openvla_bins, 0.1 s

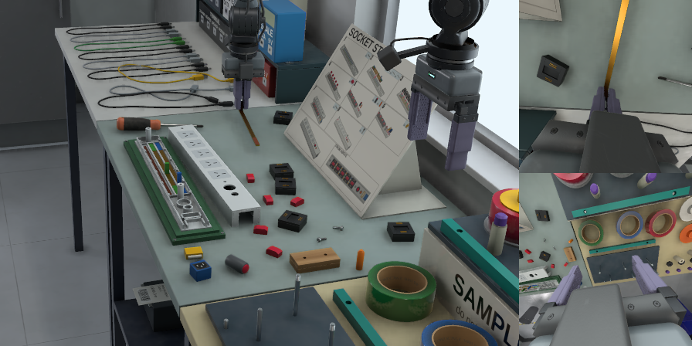R 251 -39 1172, -5 90 44, 34 43 -83, 94. L -44 -171 2009, -5 89 45, -98 5 -21, 8. Base. Camera 786, 5 -90 -44

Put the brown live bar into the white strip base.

128 128 128 128 128 128 255 119 123 111 128 126 128 0 128 128 128
